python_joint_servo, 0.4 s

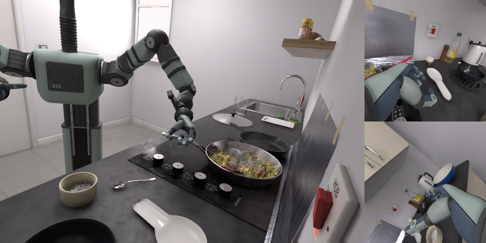R joints 118 33 31 133 -62 55 -2, 504 -25 246, 43 89 17, 90 -40 -19, 81, tips 13 -10 103, 18 89 104, 3 90 105, -11 90 102. L joints 135 30 -41 97 -59 16 28, 563 422 138, 54 -66 -51, -77 -64 1, 14, tips 14 -21 91, 14 -58 91, 5 -37 63, -9 -34 55. Torso joints 753. Camera 1086 306 387, -92 24 -32, 21 97 12
right.servo_j([2.066, 0.568, 0.541, 2.328, -1.076, 0.965, -0.030])
right.gripper.move(0.081)
right.move_thumb(0.013, -0.010, 0.103)
right.move_index(0.018, 0.089, 0.104)
right.move_middle(0.003, 0.090, 0.105)
right.move_ring(-0.011, 0.090, 0.102)
left.servo_j([2.364, 0.515, -0.712, 1.686, -1.038, 0.280, 0.492])
left.gripper.move(0.014)
left.move_thumb(0.014, -0.021, 0.091)
left.move_index(0.014, -0.058, 0.091)
left.move_middle(0.005, -0.037, 0.063)
left.move_ring(-0.009, -0.034, 0.055)
torso.move(0.753)

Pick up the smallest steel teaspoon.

right.servo_j([2.066, 0.568, 0.541, 2.328, -1.077, 0.965, -0.031])
left.servo_j([2.172, 0.534, -0.610, 1.376, -1.092, 0.016, 0.515])
left.gripper.move(0.013)
left.move_thumb(0.015, -0.021, 0.091)
left.move_index(0.014, -0.057, 0.091)
left.move_ring(-0.009, -0.034, 0.056)
